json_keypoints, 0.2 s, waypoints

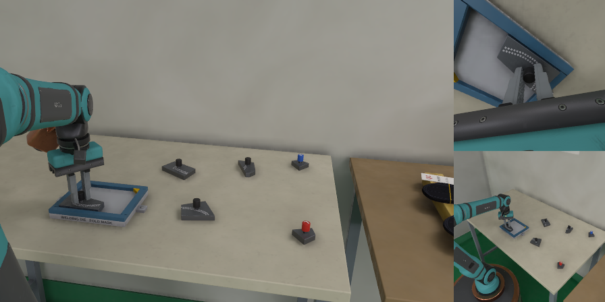R 360 140 45, 0 0 -100, -86 51 0, 17. Camera -350 -476 535, 87 31 -38, 35 -94 3
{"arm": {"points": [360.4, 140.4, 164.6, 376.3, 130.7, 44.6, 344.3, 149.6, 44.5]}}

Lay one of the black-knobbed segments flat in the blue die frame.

{"arm": {"points": [360.3, 140.5, 164.7, 384.0, 126.1, 44.7, 336.2, 154.3, 44.7]}}
